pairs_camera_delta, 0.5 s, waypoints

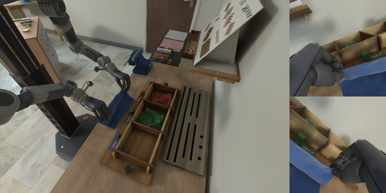R -206 105 763, 41 80 44, 80 -9 -59, 0, tips 14 43 124, 24 50 125, 4 50 126, -13 47 122, -27 49 110. L -126 -40 898, 27 93 23, -81 9 58, 0, tips 16 -43 124, 24 -52 126, 3 -48 126, -12 -47 122, -28 -49 109. Base. Camera 720, 1 -68 -74

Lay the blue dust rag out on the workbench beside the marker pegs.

R: position x=-28 y=+4 z=+27 rotation rx=-3.4 ry=+7.2 rz=-5.3 thumb thumb_x=+3 thumb_y=+20 thumb_z=-9 index index_x=-4 index_y=-13 index_z=-6 middle middle_x=+0 middle_y=-8 middle_z=-4 ring ring_x=+0 ring_y=+0 ring_z=+0 little little_x=+0 little_y=+0 little_z=+0 | L: position x=-27 y=+6 z=+25 rotation rx=-3.7 ry=+7.1 rz=-5.5 thumb thumb_x=+2 thumb_y=-20 thumb_z=-9 index index_x=-4 index_y=+13 index_z=-5 middle middle_x=+2 middle_y=+6 middle_z=-3 ring ring_x=+0 ring_y=+0 ring_z=+0 little little_x=+0 little_y=+0 little_z=+0 | base forward=+0 left=+0 turn_left=+0.0
